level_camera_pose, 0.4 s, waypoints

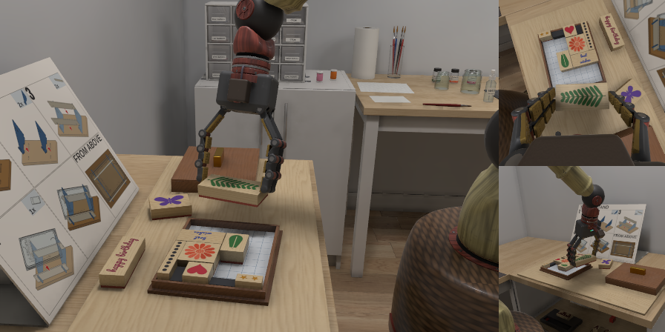R -22 327 781, -14 93 -35, -93 0 37, 106. Camera 1216, 0 36 93, 100 -1 0
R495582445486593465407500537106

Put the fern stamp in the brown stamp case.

R489585434494593463401500516097
